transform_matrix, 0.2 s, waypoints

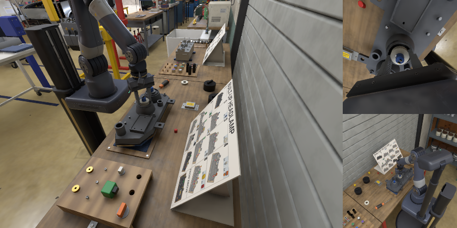R 359 -102 989, 1 0 -100, -73 -69 -1, 47. Base. Camera 649 -701 1417, -20 76 -63, 97 23 -3
matrix: 0.686 -0.728 0.006 0.359 -0.728 -0.686 0.002 -0.102 0.003 -0.006 -1.000 0.989; gripper: 0.047
base: 0.000 0.000 0.000

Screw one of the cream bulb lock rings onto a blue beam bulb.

matrix: 0.667 -0.745 -0.006 0.359 -0.745 -0.667 0.004 -0.102 -0.007 0.002 -1.000 0.989; gripper: 0.058
